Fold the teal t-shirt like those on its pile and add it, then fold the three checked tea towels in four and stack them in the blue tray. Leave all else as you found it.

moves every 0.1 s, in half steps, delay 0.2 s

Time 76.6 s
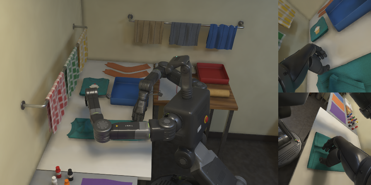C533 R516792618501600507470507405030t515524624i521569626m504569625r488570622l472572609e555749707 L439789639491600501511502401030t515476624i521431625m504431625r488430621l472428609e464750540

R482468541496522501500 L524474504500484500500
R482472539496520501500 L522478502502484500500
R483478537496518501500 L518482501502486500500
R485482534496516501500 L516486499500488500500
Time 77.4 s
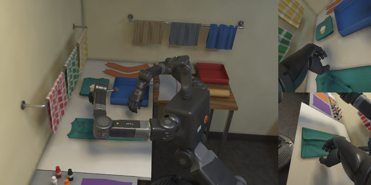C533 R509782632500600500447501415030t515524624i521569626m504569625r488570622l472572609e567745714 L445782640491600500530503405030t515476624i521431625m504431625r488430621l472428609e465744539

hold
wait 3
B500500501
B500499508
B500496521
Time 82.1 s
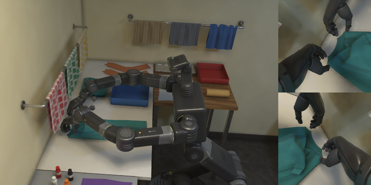C533 R412796627495600500413496452030t515524624i521569626m504569625r488570622l472572609e502751680 L411796591495600500582504443030t515476624i521431625m504431625r488430621l472428609e494751527

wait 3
R502498498 L502498498
hold
hold
L502496498
hold
hold
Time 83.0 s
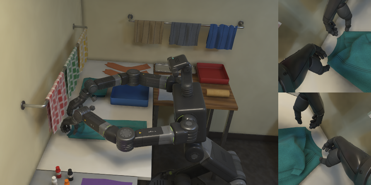C533 R412796626495600501413496452030t515524624i521569626m504569625r488570622l472572609e502751680 L411796591494600500582505443030t515476624i521431625m504431625r488430621l472428609e494751527

R504504499 L502504500
R504512501 L504512503500500498500
R504522503e498508498 L503522507
R503524505500500498500e499508496 L503524507
R504524503e499510496 L503526507
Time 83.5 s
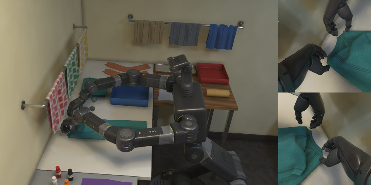C533 R412797626495600501413496452030t515524624i521569626m504569625r488570622l472572609e502752680 L411797591495600500582504443030t515476624i521431625m504431625r488430621l472428609e494752527

R504524503498500498500 L503522505500500498500
R504520501 L503520505
R504514503 L502516502
R504508501 L502508502
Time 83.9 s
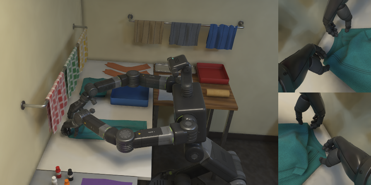C533 R412803627497600500412497452030t515524624i521569626m504569625r488570622l472572609e502754680 L411803592496600500582503443030t515476624i521431625m504431625r488430621l472428609e494754528

Lt501497500i500501500m500501500r500504500l500505500
Lt501492499i500503500m500502500r500505500
L502504500t502487497i500506499m500503499
Rt500498501 Lm500503499r500503500l500503500
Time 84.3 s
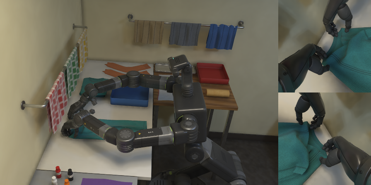C533 R413804627496600500413497452029t515525624i521569626m504569625r488570622l472572609e502755680 L411804592496600500582503443029t514475624i521431625m504431625r488432621l472430610e494755529

Rt500502501i500495500m500496500r500496500l500496500 Lt502487497i500507499m500505499r500503500l500503500
Rt500503500i500494500m500495500r500495500l500495500 Lt502479492i499512496m500507498
Rt500505500i500494500r500495500l500495500 Lt504471486i499517494m500510497r500502500l500502500
Rt500506500i500494500m500495500r500495500l500494500 Lt503475487i499516494m500510497r500503500l500503500
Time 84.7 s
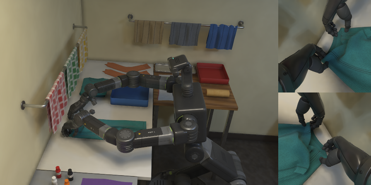C533 R413804627497600500413497452028t515525624i521569626m504568625r488569622l472571609e502755680 L411805593497600500582503443013t516463621i521437624m504435624r488436621l472434610e494756530

Ri500494500m500495500r500495500l500494500 Lt503479489r500503500l500503500
Rt500504500i500494500m500495500r500495500l501494500 Lt503480489i500518494m500506499r500504500l500504500
Rt501505500i500494500m500495500r500494500l501494500 Lt503479488i500520492m501506498r500504500l500504500
Rt501505500i500494500m500495500r500494500l500494500 Lt503478488m501507498r500504500
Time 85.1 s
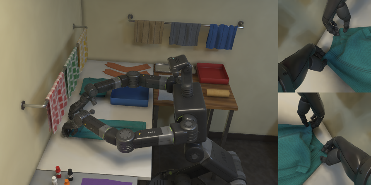C533 R413804627497600500412497452015t514530625i521560626m504561625r488562622l472563609e502755680 L411805593496600500582503442000t516452618i520440624m504443622r488440621l472438610e494756529

Rt501506500i500493500m500495500r500494500l500495500 Li498520492m501507498r500503500l501503500
Rt500506500i500493499m500495500r500494500l500494500 Lt503478487r500503500l501503500
Rt500506500i500493498m500495500r500494500l500494500 L502500500t502477487i496521491m500507497
Rt500506499m500495500r500494500l500494500 Li496522491m500508497r500502500l500502500
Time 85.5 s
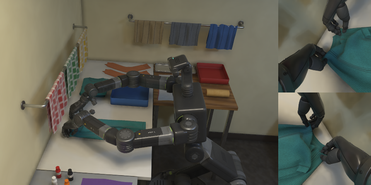C533 R413804627497600500412497452004t515535625i521553626m504555625r488555622l472556609e502755680 L411805593496600500582503443000t518451619i524440625m505445623r488444622l472442610e494756529

Rt500502499m500495500r500495499
Rm500495500 Lt504477486i500524490r500501500l500501500
Rt502515495i499495498m500498498 Lt502476486i493522491m500509496r500502500l500502500
Rt504531487i498487494m501495495r500499500
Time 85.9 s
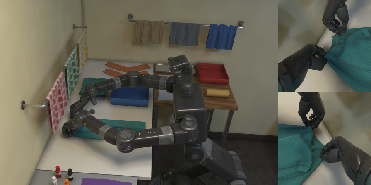C533 R413804627496600500413497452000t514537625i522549625m504550626r487548622l472549610e502755680 L411805593496600500582503443000t518450619i528442625m504445624r488447622l472444610e494756529

Rt506543477i497480490m501491494 Li498524490
Rt506541476i496479489m501490494 Lm502511495r500501500l500501500
Rt507537478i496483491 Lt504476485i495524489r500502500l500501500
Rt507536478i497482490m500487493
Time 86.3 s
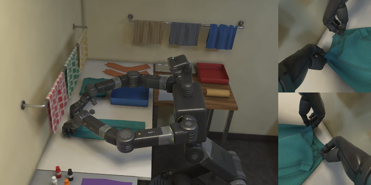C533 R413804627496600500413497452000t514543623i523546624m505552625r487547622l472549610e502755680 L411805593496600501582503443000t516449619i524441626m503445625r488448622l472446610e494756529

hold
hold
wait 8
R508498501502500500500 L506494499500500502500
R512490500502500502500 L513488498499500504500
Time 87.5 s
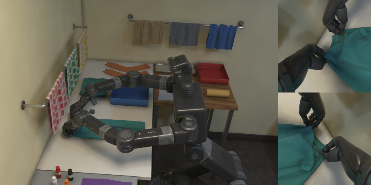C533 R413804627496600500413497452000t513545623i521546624m506553626r487547622l472549610e502755680 L411805593496600501582503442000t516449619i524441626m504445625r488450622l472447610e494756529

R518480501501500506500 L518478499499500506500
R522472500500500508500 L521470498501500506500l500501500
R524466501500500508500 L524466501500500508500e507480475
R525466499501500506500 L525468499500500508500
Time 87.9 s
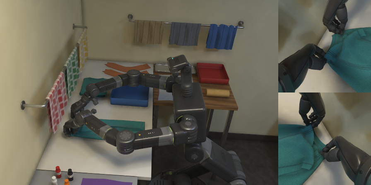C533 R415802627494600501413495452000t513546623i521545624m506554626r487547622l472549610e503754683 L413802593494600500582505442000t516449619i524441626m504445625r488450622l472447610e495755526

R522470500501500506500 L522470500501500506500
R520476500499500506500 L518474499501500504500
R514478501499500506500 L514478499499500504500
R513480498499500504500 L514480501499500504500
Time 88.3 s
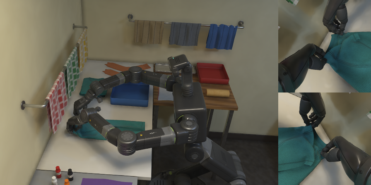C533 R419796627489599501413491452000t513546623i521545624m506554626r487547622l472549609e505751689 L417796593489599501581510443000t516449619i524441626m504445625r488450622l472448610e496751521

L510488500
R506494499
hold
hold
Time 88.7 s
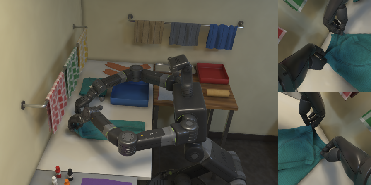C533 R420793627486599501413488452000t513546623i521545624m506554626r487547622l472549610e507749692 L419793592486599501581511443000t516449619i524441626m504445625r488450622l472448610e497749518

hold
R510486500502500502500 L510486500501500504500
R520474500501500506500 L518474499501500506500
R529460499500500508500 L529460497500500508500
R535454500500500508500e514478525 L535454498500500508500
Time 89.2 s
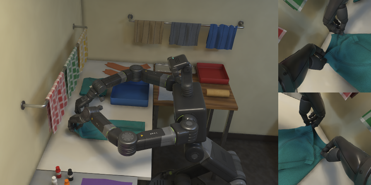C533 R421793627486599501413488452000t513546623i521545624m506554626r487547622l472549610e507749692 L420793593486599501581512443000t516449619i524441626m504445625r488450622l472448610e497749518

R538448501500500508500e516472525 L539448499500500508500e511474474
R541448500500500508500 L541448500500500508500
R541448500500500510500 L541446500500500510500
R541450500500500508500 L541450498500500508500
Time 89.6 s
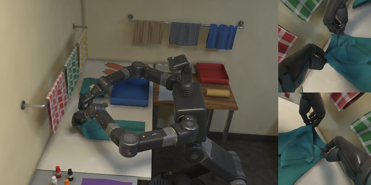C533 R426786627481598501414484452000t513546622i521545624m506554626r487547622l472549609e510745697 L425786592481598501580517443000t516449619i524441626m504445625r488450622l472448610e499746512

R537454499500500508500 L537454499500500508500
R533458498501500506500 L533460498501500506500
R529464499501500506500 L529466499499500506500
R525472499 L525470499499500504500
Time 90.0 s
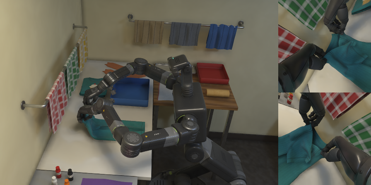C533 R434775627474597501415478452000t513546622i521545624m506554626r487547622l472549609e513741702 L433775592474597502579522443000t516449619i524441626m504445625r488450622l472448610e502741507

R514482499
R506492499 L506492501
L502498500
hold
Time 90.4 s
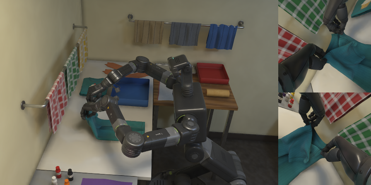C533 R438769627471596502416475452000t513546622i521546624m506554626r487547622l472549609e515739704 L437769592471596501578525443000t516449619i524441626m504445625r488450622l472448610e503739505

hold
hold
hold
B495500500
B484500500
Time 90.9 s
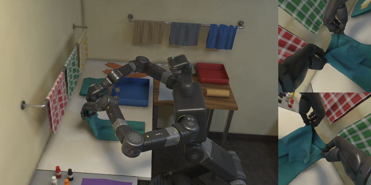C533 R439769627471596502416476452000t513546622i521546624m506554626r487547622l472549609e515739704 L437769592471596501578524443000t516449619i524441626m504445625r488450622l472448610e503739506

R506496499500500502500 B470499499
B456499499
B446499499
B438498499
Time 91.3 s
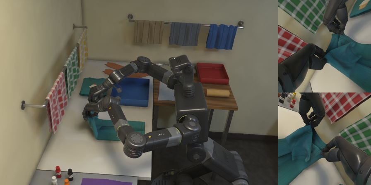C533 R443770627472596502416476452000t513546622i521546624m506554626r487547622l472549610e521739704 L442770592472596501578524443000t516449619i524441626m504445625r488450622l472448610e509739505

B436498498
L496504501500500500500 B437498499
B443499499
B450499499
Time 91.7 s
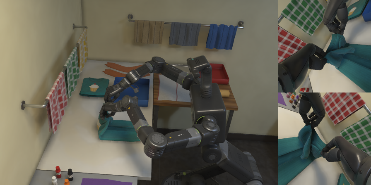C533 R469769627471596502416475452000t513546622i521546624m506554626r487547622l472549609e546739704 L468769592471596501578525442000t516449619i524441626m504445625r488450622l472448610e533739505

B461499499
B476499499
B490500500
L494502501
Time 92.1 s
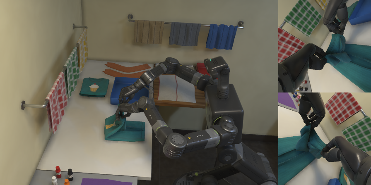C533 R490769626471596502416475452000t513546622i521545624m506554626r487547622l472549610e567739703 L489769592471596502578525442000t516449619i524441626m504445625r488450622l472448610e553739505

hold
hold
hold
hold
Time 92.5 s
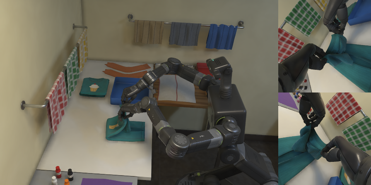C533 R492770626471596502416475452000t513546622i521545624m506554626r487547622l472549609e569739703 L490770592471596502578524442000t516449619i524441626m504445625r488450622l472448610e556739505

L504496499
hold
R500500500
hold
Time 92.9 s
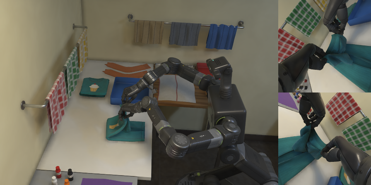C533 R492769626471596502416475452000t513546622i521545624m506554626r487547622l472549609e569739703 L491769592471596502578525442000t516449619i524441626m504445625r488450622l472448610e556739505

hold
R514504499499500504500 L513504498499500504500
R525512497500500508500 L523512496500500508500
R536522494502500511500 L536522494500500510500
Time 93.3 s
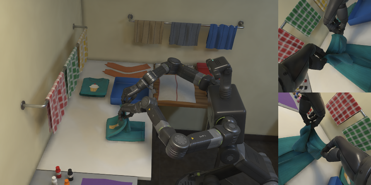C533 R492769626471596502416475452000t513546622i521545624m506554626r487547622l472549610e569739703 L491769592471596502578525442000t516449619i524441626m504445625r488450622l472448610e556739505

R542526494502500513500 L540528493502498513500
R546534494501498514500 L544534494501498514500
R545540496501498516500 L543538496501498516500
R545544496501500516500 L543542496501500518500
